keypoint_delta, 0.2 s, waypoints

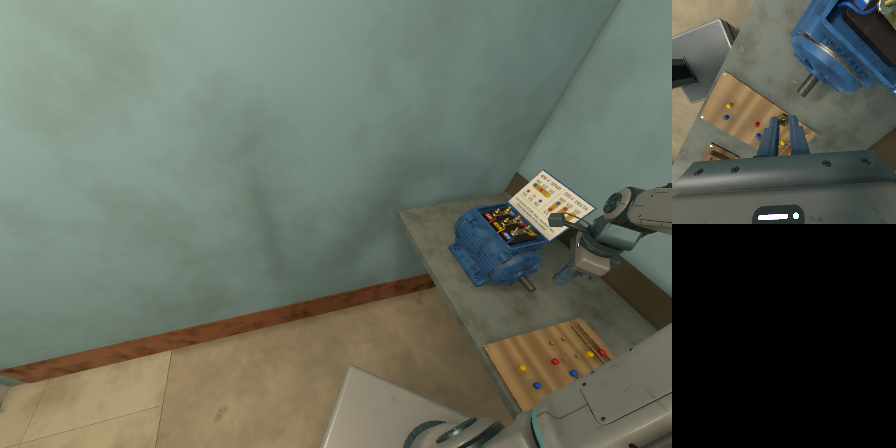R 542 546 340, 0 100 0, 57 0 82, 12. Base. Camera 750, 0 73 69, 100 0 0

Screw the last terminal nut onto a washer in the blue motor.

R481458593524500509475500494 B500500500
